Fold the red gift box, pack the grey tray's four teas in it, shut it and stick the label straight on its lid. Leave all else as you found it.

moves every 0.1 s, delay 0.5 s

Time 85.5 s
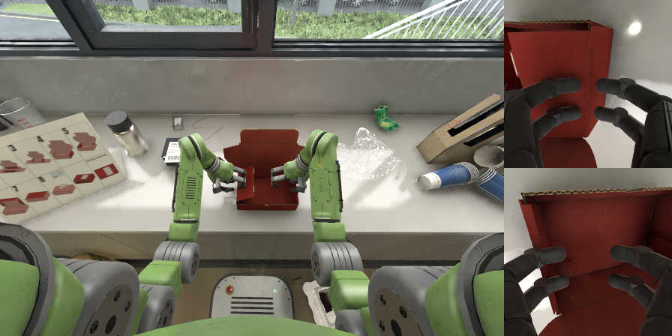C556 R530666342469595502405468505046t518469630i518531630m482531631r482469631e549629267 L486668343547588500412547502014t519515630i518485630m482485630r482515630e452637271 E501556

L500503500m500501501
Li500502500
Lm500502500
L501506500500500504500t499502500i500500498m500501500r500502500
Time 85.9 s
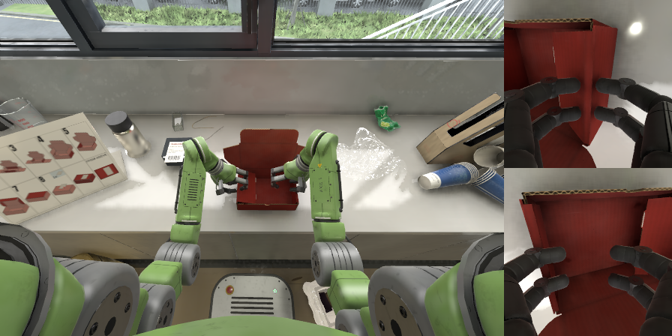C556 R530666342468595502405468505045t518470630i518531630m482531631r482469631e549629267 L488672343547588500412547502017t519516630i518483631m482483630r482516630e452638270 E501556

L501513500500500513500t499503500m500500499r500503500
L502519500500500520500t499505500i500498498m500498499r500505500
L503520501500500522500t500503500
L502519501500499521500m500499500r500502500
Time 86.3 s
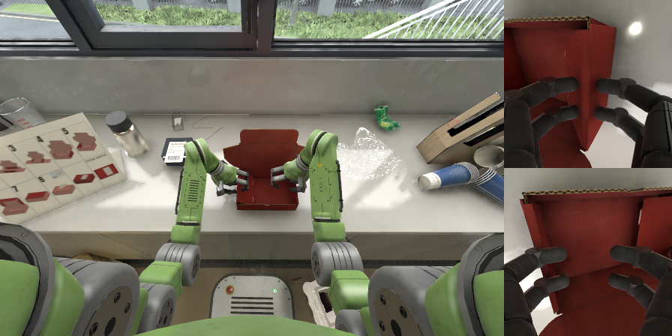C556 R530666341469595501405468505045t518470630i518531630m482531631r482469631e549629267 L488673343547588500412547502018t519516630i518482633m482482631r482516630e452639270 E501556

L501518500500499521500t501500500
Rt500498502 L499516500500500518500t501494500i500499500r500495500
L498510500500500511500i500500501
L497505500r500495500
